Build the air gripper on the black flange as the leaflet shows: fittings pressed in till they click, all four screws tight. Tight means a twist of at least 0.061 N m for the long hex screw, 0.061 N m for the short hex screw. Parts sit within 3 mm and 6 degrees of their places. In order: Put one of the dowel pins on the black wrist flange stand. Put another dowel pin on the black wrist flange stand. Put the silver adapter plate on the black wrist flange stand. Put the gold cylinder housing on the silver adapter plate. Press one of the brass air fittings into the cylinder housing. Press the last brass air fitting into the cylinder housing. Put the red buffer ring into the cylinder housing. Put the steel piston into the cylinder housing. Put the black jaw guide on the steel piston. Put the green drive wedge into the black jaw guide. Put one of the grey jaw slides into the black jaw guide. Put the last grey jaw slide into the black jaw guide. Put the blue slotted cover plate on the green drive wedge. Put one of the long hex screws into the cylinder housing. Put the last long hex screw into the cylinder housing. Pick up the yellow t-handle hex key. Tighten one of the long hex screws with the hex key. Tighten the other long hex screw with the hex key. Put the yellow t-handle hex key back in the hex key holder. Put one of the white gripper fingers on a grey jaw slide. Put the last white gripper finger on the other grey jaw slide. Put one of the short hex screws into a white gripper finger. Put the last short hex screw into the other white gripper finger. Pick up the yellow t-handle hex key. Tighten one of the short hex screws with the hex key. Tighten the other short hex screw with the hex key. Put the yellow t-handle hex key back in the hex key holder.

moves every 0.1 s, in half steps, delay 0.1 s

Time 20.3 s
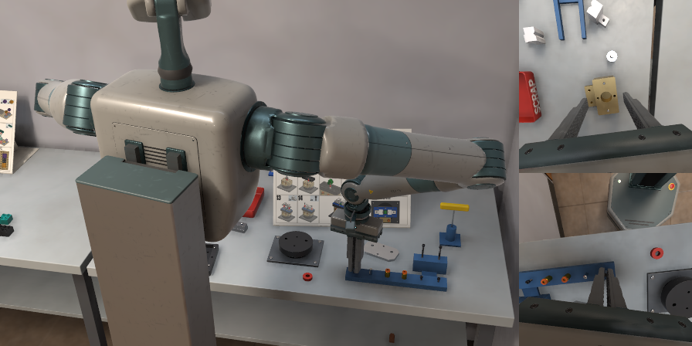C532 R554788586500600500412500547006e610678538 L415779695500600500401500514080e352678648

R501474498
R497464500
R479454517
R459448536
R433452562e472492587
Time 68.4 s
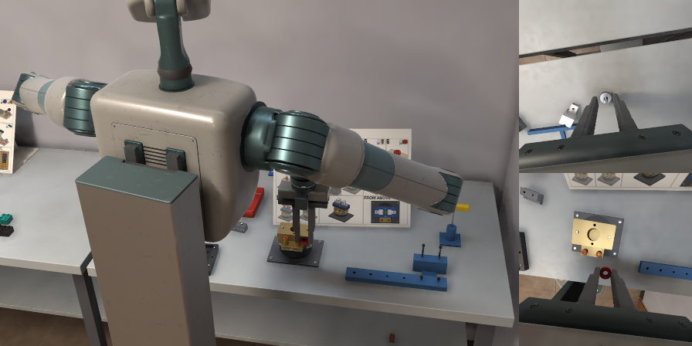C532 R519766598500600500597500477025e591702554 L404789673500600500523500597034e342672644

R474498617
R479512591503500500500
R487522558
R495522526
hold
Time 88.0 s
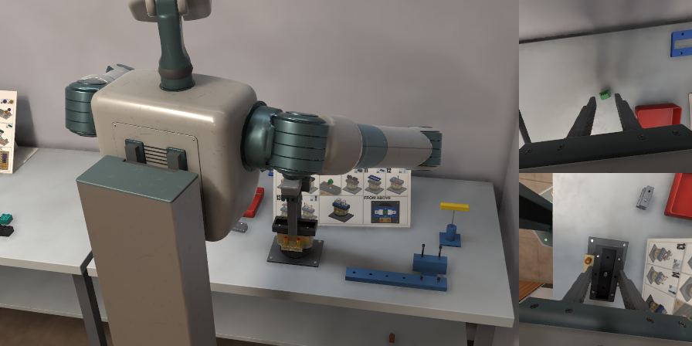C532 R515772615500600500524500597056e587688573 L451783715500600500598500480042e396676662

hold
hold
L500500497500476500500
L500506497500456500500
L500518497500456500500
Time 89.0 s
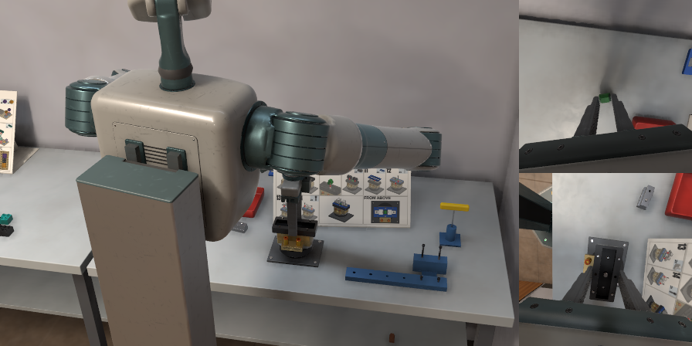C532 R515772615500600500524500597056e587688573 L451789715500600500600500503017e400679661

L498506496500500500500
hold
hold
hold
R500498497500500500518
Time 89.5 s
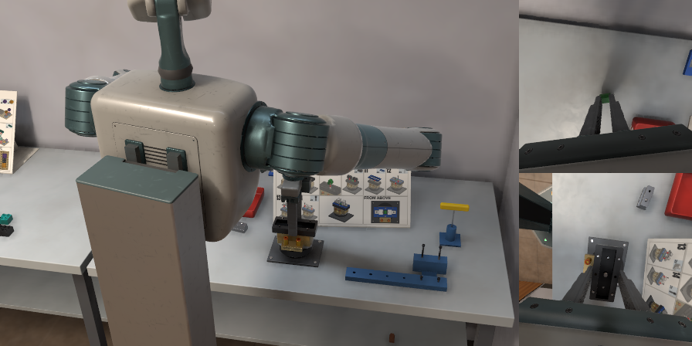C532 R515772615500600500524500597056e587688573 L451789715500600500600500503017e400679661

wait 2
R500500500
R500498500
R500494500 L498502496
R500484500 L498492496500498500500
R500470500 L499462494500490500500
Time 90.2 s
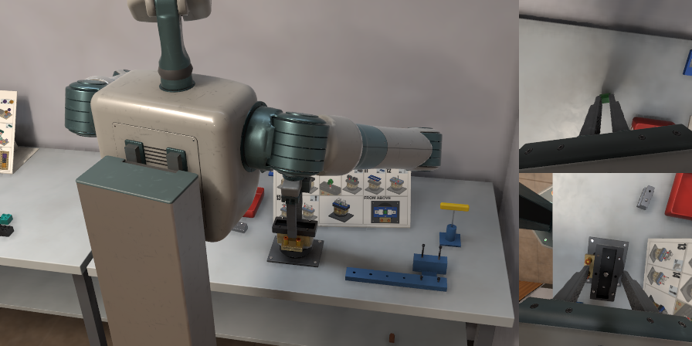C532 R515772615500600500524500597074e587687573 L451789715500600500600500503017e400679661

R505456497500502500500 L501424493500482500500
R533452488500514500500 L506386482500472500500
R567456476500528500500e550464456 L511370463500466500500e454418517
R600472467500538500500 L524376435500462500500e454420512
R621488463500542500460 L533392409499460502500e461430507
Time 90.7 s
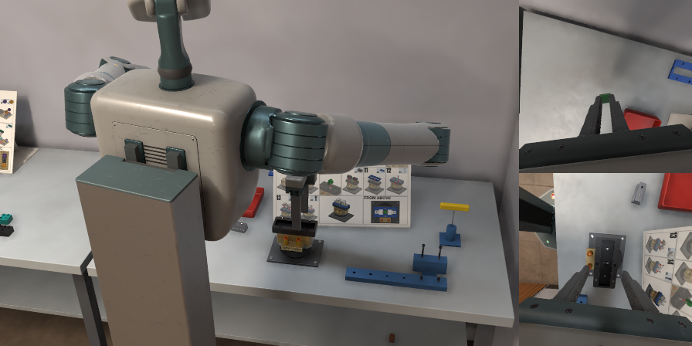C532 R523764613500600500535500594074e594682568 L453771711500600501598499521017e391667664

R632500459500544500460 L543424384497460500500e473450505
R635506459500546500469 L547450369497460500500
R635506459500546500500 L551472362497460500500
R635506459500546500500 L552484357497460500500
R635506459500544500500 L553490356497460500500
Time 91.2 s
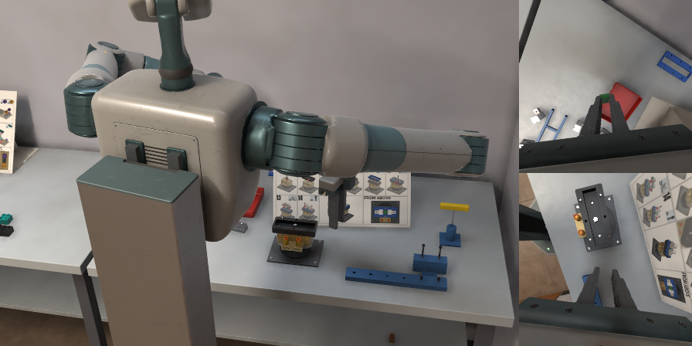C532 R549765606500600500562500578028e607678546 L462760687500600501588500547017e387659664

R635508459500544500500 L552492353499460502500e535502504
R635508459500544500500 L553494356500460500500
R635506459501544498500 L553494356500460500500
R635506459501546498500e523472416 L554494357498460499500
R635506459500546497500 L556492358498460499500
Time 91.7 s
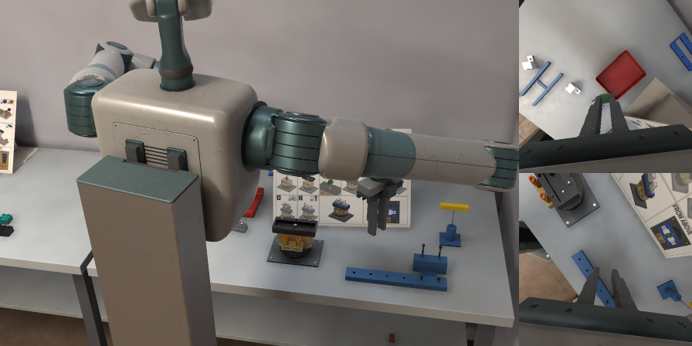C532 R576766598500600500583500556028e614673526 L473760659500600501572500569017e394661665

R632506462500544500500 L567492364498460499500
R627506462500542500500 L574492370498460499500
R604504468500534500500 L588492379498460499500e614530491
R578502475501526498500 L598492389500460500500e626528485
R544500486501516498500 L608492399499460502500e634528478
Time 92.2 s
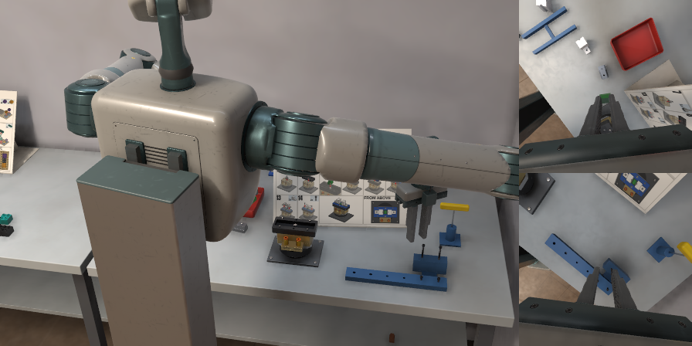C532 R599768591499600500595501532028e616669513 L489758634500600500551500586017e413666664

L614494407500460500500e639528469
L618492415498460499500
L618494422500462497500
L591508439500470497500
R497498498 L562520457
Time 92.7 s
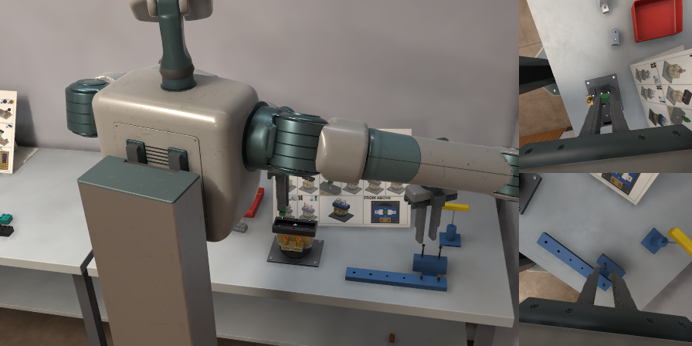C532 R602768590500600501596500529028e617669512 L511758618499600500527500596017e438672657

L530520478501490498500
hold
hold
hold
hold
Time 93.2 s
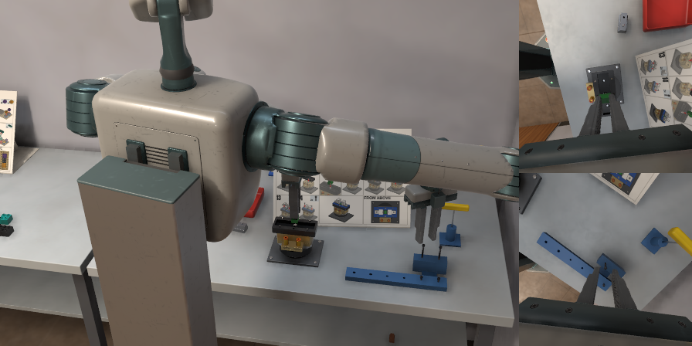C532 R602768590500600501596500529028e617669512 L515761615500600500523500597017e442675655

hold
hold
hold
R496496499 L494498501
R494496501
L494500501
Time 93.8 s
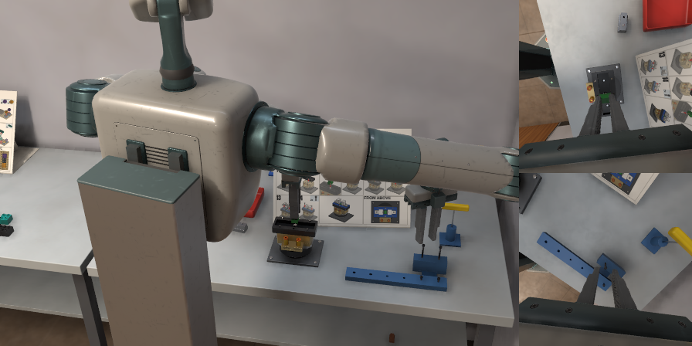C532 R602768590500600500596500529028e617669512 L515761615500600500523500597017e442675655

hold
hold
hold
L497508498511502499500
L497516498521502496500
L498518496519504495500
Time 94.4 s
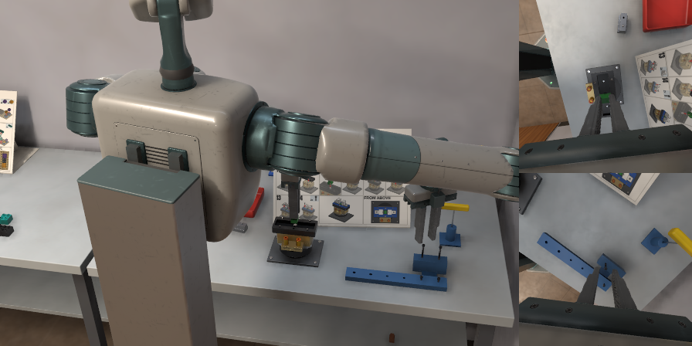C532 R602768591500600500596500529028e617669512 L515762615500600503523497597017e443675654

L498512496514502496500
L497506495
L497502495
L495502496497500500500
L497502498494500501500
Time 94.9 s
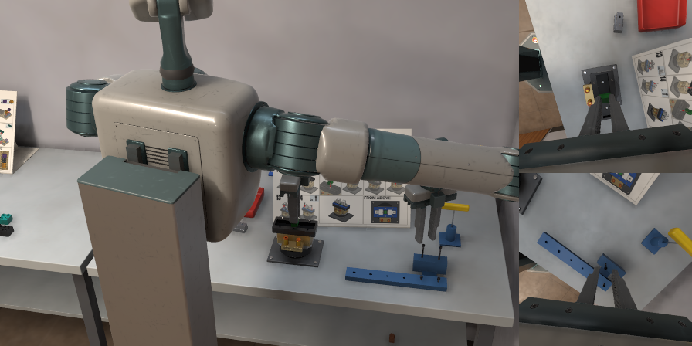C532 R601768590500600501596500529028e617669512 L515764615502599510524490596017e444676653

L497502500490500503500
L499504502488500503500
L499504502488500503500
L499504502489500501500
hold
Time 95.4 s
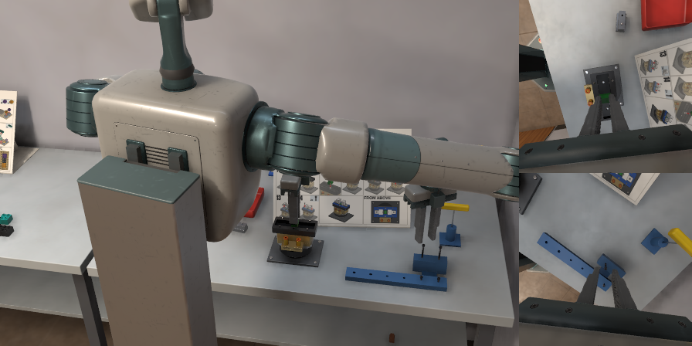C532 R602768591500600501596500529028e617669512 L515765615501600503524497597017e443677654

hold
hold
hold
L497502500499500502500
L497506500
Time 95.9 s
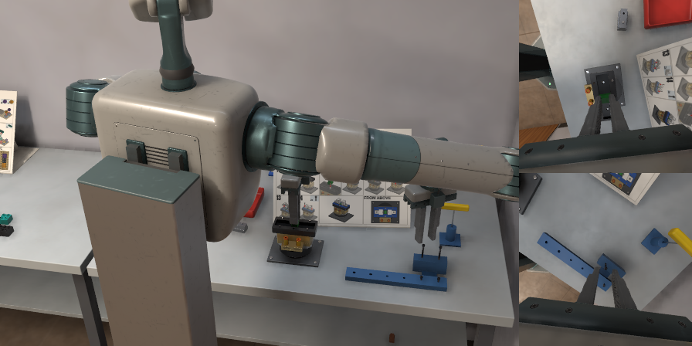C532 R602768590500600501596500529028e617669512 L515765615500600501524499597017e442678654

L496508499
L497506498500500500514
L497504498500500500513
hold
hold
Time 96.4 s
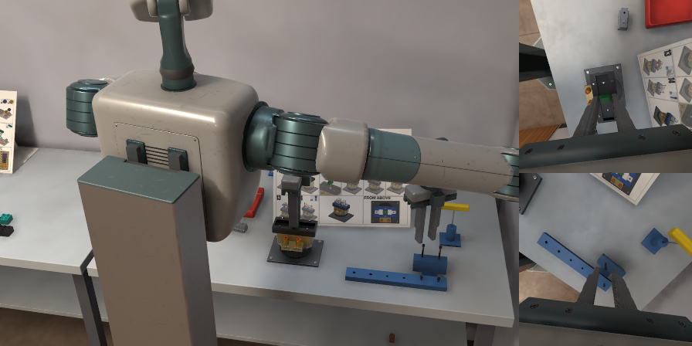C532 R602768590500600501596500529028e617669512 L515767615500600500524500597030e442679654

L497496500
L497482500
L493468499e498478509
L463464499500496500500e475474519
L427468496500492500500
L390486494500490500500
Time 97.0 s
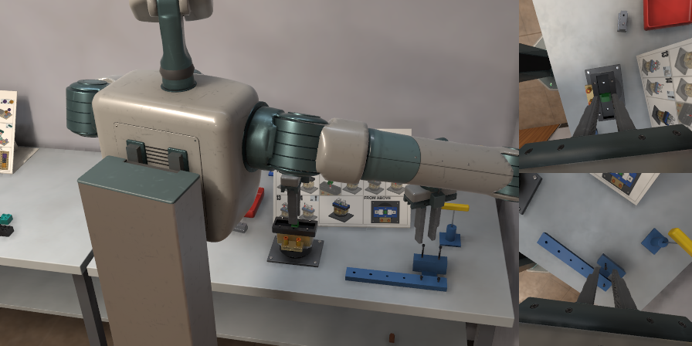C532 R602768590500600501596500529028e617669512 L511762615500600500523500597030e439675656

L370502494498490499512
L357516494498490499500
L355522493500488500500
L354524492499488502500
L354524492499488502500e377512507
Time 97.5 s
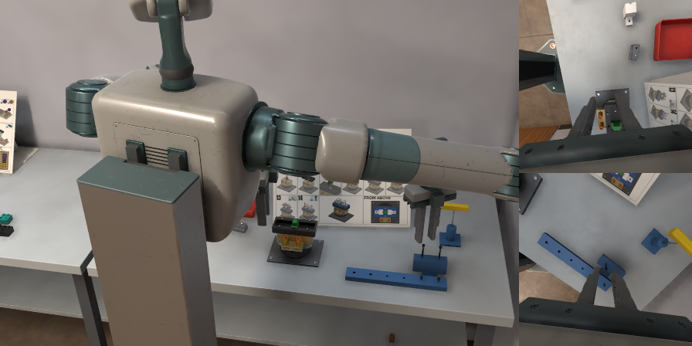C532 R601768591500600501596500529028e617669512 L487764615501600500516500599042e416678661

L354522492499488502500
L353524493500488500500
L353524493500488500500
L353524493500488500500
L353522493499488502500
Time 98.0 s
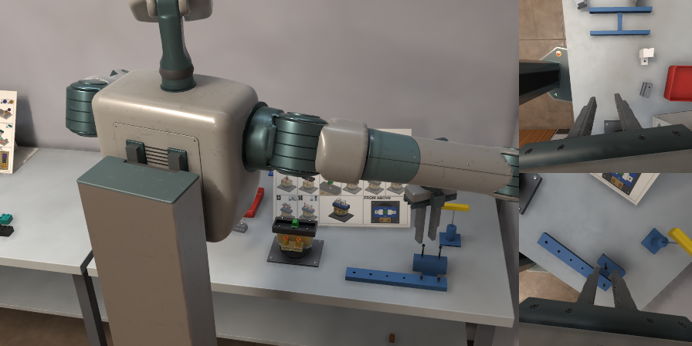C532 R601768590500600501596500529028e617669512 L459769614501600500508500600042e388680660

L354524492499490502500e354492466
L354524492499490502500e351484459
L354524492500488500500e347478448
L353522493502488501500
L353522493502488501500
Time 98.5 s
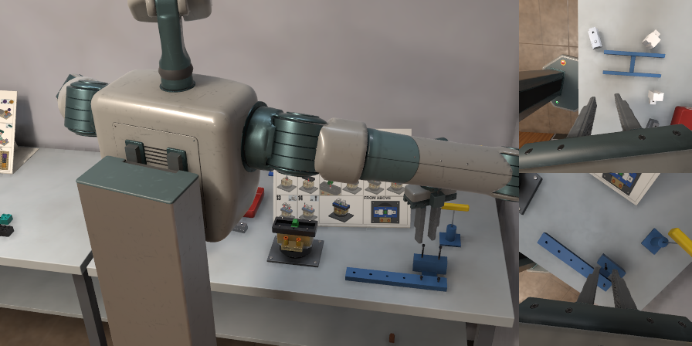C532 R601768591500600501596500529028e617669512 L430774613500600500500500600042e358678651

L355524493500488500500
L363526493500490500500
L394532493500492500500
L430534495
L464528497
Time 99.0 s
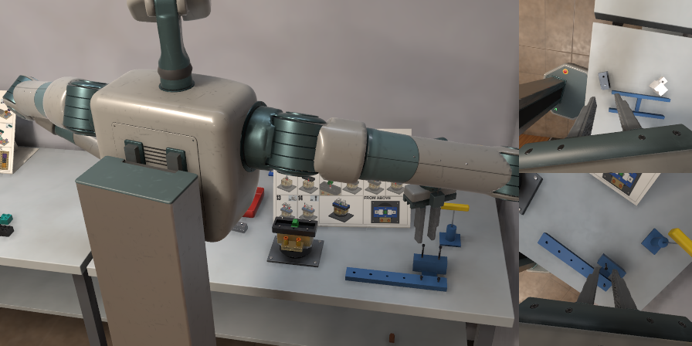C532 R601768590500600501596500529028e617669512 L405780612500600500493500600042e334672637

hold
hold
hold
hold
hold
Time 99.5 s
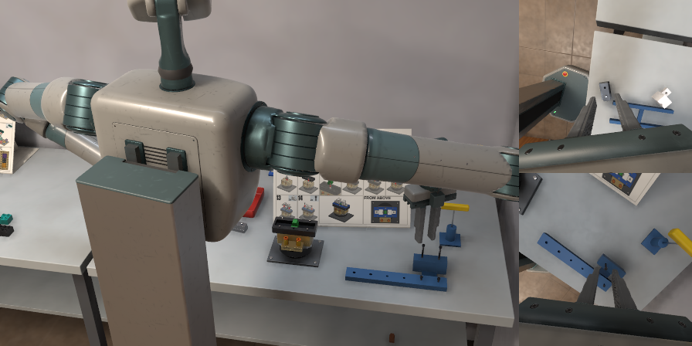C532 R601768591500600500596500529028e617669512 L402783612500600500493500600042e332672636

hold
hold
L501500498
hold
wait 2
L498506499
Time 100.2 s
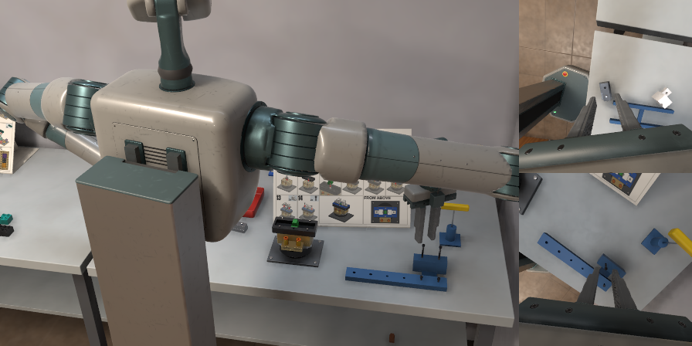C532 R601768591500600500596500529028e617669512 L402783612500600500493500600042e333673636

L497514500500498500500
L497528500
L497538500e517518508
L497538500e521516512
L498532499e515514510
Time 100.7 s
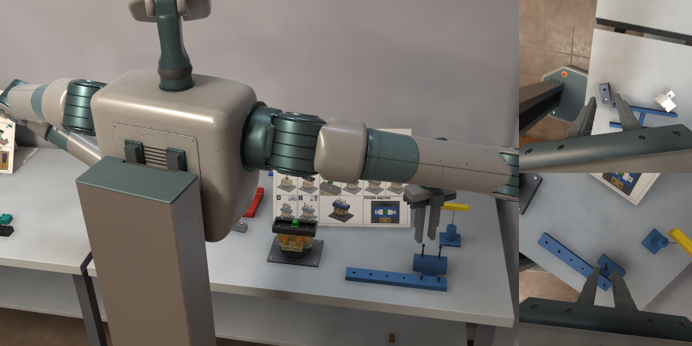C532 R601768591500600500596500529028e617669512 L402788612500600500492500600042e335675637

hold
hold
L500502497
L498500499500500500460
L498500499500500500460
L498500499500500500460
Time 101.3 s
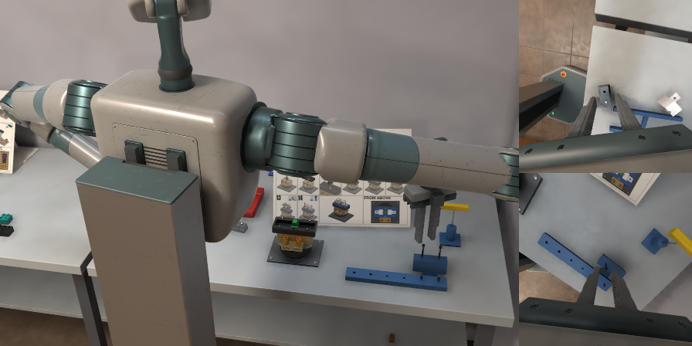C532 R601768591500600500596500529028e617669512 L402791612500600500492500600042e336676637

hold
hold
hold
L498498499500500500479
hold
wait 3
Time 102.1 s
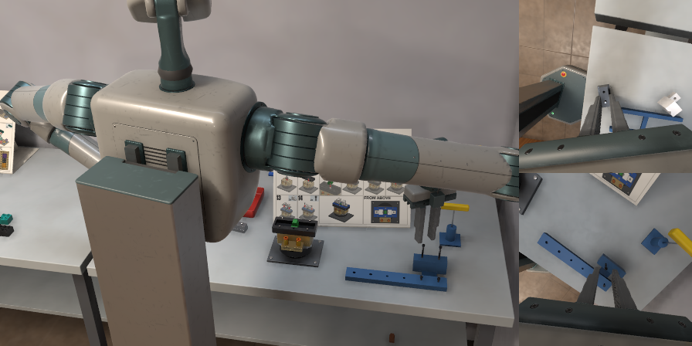C532 R601768591500600500596500529028e617669512 L401791612500600500492500600017e336676637

hold
L501494498
L501484498
L501452498500502500500
L507420501500506500500
L530398511500508500500
L562400521500510500500
